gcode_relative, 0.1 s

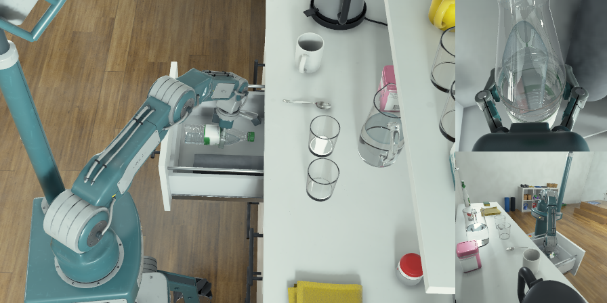R 382 463 61, -19 -22 -96, -13 -96 24, 55. Base. Camera 278 -744 1698, 6 58 -81, 100 -9 1

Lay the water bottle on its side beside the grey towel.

G91 G1 X0.1 Y0.0 Z-11.0 A0.0 B0.0 C0.0 S50.6
